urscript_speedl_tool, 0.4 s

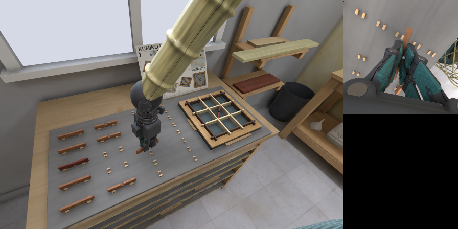R -48 514 335, -1 100 0, 62 0 -78, 7. Base. Camera 621, 6 72 69, 100 -8 0

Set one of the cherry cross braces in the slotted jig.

speedl(in_tool([0.281, 0.068, 0.001, 0.00, 0.00, -0.49]), a=5)
rq_move(254)
set_base([0.000, 0.000, 0.000])
